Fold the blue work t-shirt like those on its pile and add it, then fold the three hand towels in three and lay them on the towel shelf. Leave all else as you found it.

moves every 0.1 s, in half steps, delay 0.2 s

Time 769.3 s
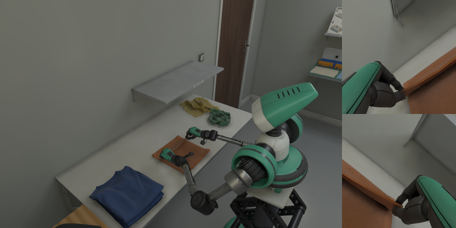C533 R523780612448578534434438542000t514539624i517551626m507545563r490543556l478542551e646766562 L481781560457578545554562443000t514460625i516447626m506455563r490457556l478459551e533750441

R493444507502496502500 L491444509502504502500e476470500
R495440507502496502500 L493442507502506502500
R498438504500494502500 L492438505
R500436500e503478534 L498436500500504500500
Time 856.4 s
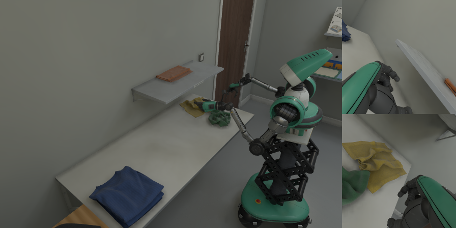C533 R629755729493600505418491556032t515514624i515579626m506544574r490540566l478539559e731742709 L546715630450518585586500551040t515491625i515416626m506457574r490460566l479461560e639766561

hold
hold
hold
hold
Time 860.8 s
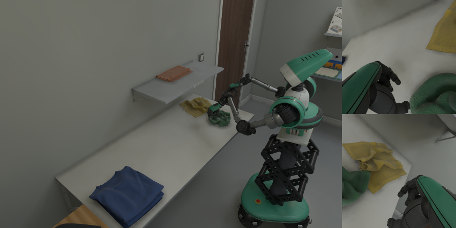C533 R629754728493600505418491556032t515514624i515579626m506544574r490540566l478539559e731742709 L580773671500600500600500504024t515481625i515426625m506457574r490460566l479461560e623746590

L488528499
L488532501502500498500
L490538501
L494540501500500498500
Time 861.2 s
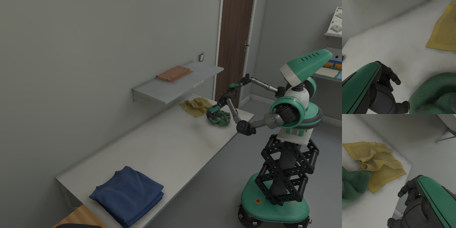C533 R629754728493600505418491556032t515514624i515579626m506544574r490540566l478539559e731742709 L578777671501600499600499504024t515481625i515426625m506457574r490460566l479461560e623747590

L498540500500500498500
L500538500
L500534500500500498500
L500526502
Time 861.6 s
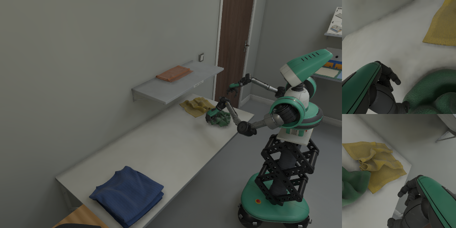C533 R629754728493600505418491556032t515514624i515579626m506544574r490540566l478539559e731742709 L577786671502600500600498504024t515481625i515426625m506457574r490460566l479461560e625748590

L500514500
L500504500502500500500
hold
hold
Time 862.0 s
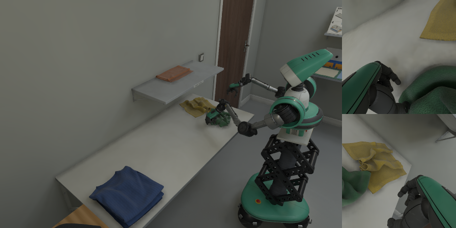C533 R629754728493600505418491556032t515514624i515579626m506544574r490540566l478539559e731742709 L577790671503600500600497504024t515481625i515426625m506457574r490460566l479461560e626749590

hold
L504502500t500494500i500504500
hold
L506502499i500504500
L506504499t500495500i500504500
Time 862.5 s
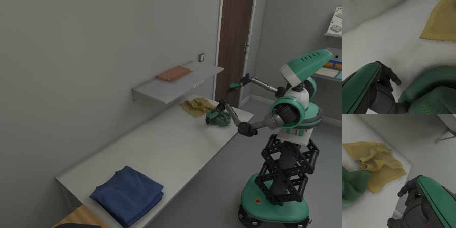C533 R629754728493600505418491556032t515514624i515579626m506544574r490540566l478539559e731742709 L578790671504600500600496504020t515478625i515428625m506457574r490460566l479461560e626750590

L506504499t500495500i500504500
L506504499t500495500i500504500
L504504500t501495500i500505500
L504504500t501495500i500505500
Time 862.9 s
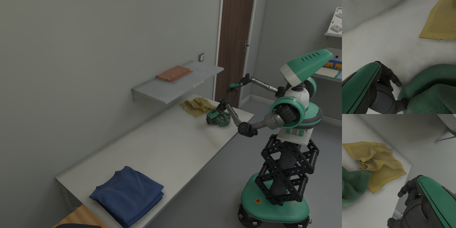C533 R629754728493600505418491556032t515514624i515579626m506544574r490540566l478539559e731742709 L579790671504600501600496504013t514473625i515433625m506457574r490460566l479461560e626750590

L504504500t501495500i500505500
L506504499t500495500i500505500
L506504497t500494500i500505500
L506504497t501494500i501506500
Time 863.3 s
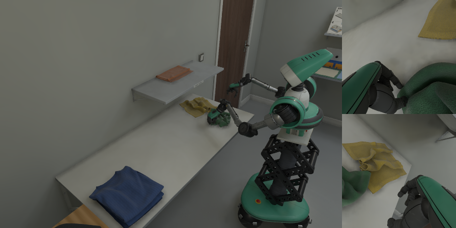C533 R629754728493600505418491556032t515514624i515579626m506544574r490540566l478539559e731742709 L580790671504600501600496504007t514469625i515437626m506457574r490460566l479461560e627750590

Lt501494500i501507500
L506506499t500493499i500504499
L506506499t500492498i501510497
L506506499t501482494i503521493m500500498r500500498l500500498
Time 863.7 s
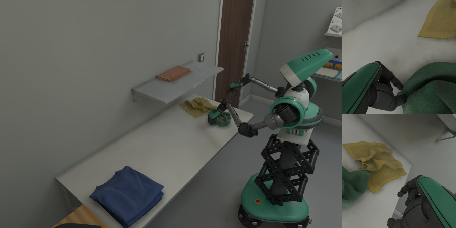C533 R629754728493600505418491556032t515514624i515579626m506544574r490540566l478539559e731742709 L581790671503600501600497504003t515465626i515438627m506457574r490460566l479461560e627751589

Lt503475489i506530488m500500497r500500497
Lt503473488i506532486m500500497r500500497l501500497
Li505526487m500500497r500500497
Lm500500497r500500497l501499497
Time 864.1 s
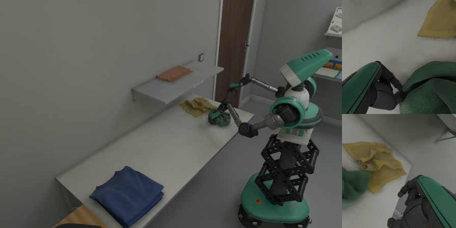C533 R629754728493600505418491556032t515514624i515579626m506544574r490540566l478539559e731742709 L581790671503600500600497504000t514460624i516444626m506457571r490460563l479461557e627751589

Lm500500497r500500497
Lm500500497r500500497l500500498
Lm500500497r500500497l500500498
Lm500500497l500500498
Lm500500497r500499498l500499498
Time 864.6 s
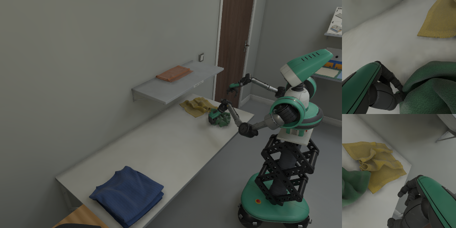C533 R629754728493600505418491556032t515514624i515579626m506544574r490540566l478539559e731742709 L581790671503600500600497504000t514460624i517444626m506456568r490460560l479460555e627751589

L502498498498500502500m500500497
L500490496498502502500m500499498r500499499l500499499
L499480494500502504500m500499498r500499499l500499499
L497472492501504506500e487496487
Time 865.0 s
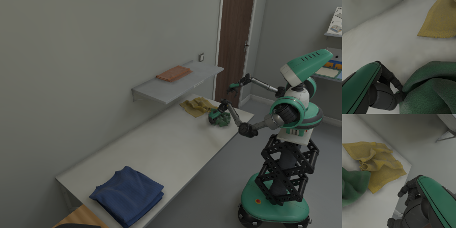C533 R629754728493600505418491556032t515514624i515579626m506544574r490540566l478539559e731742709 L582790671503600500600497504000t514460624i517444626m506456564r490459558l479459552e627751589

L497470490499504508500r499499499
L495472488499504508500r499499499
L495474484501506508500
L492476481501506508500r500499499
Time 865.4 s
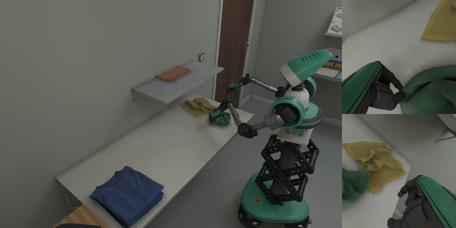C533 R629754728493600505418491556032t515514624i515579626m506544574r490540566l478539559e731742709 L581785670499600500600501501000t514460624i517444626m506455563r490459557l478458551e625750587

L490478477501506508500
L490480475501508508500
L490484475501508508500r500499500
L490488475501506508500
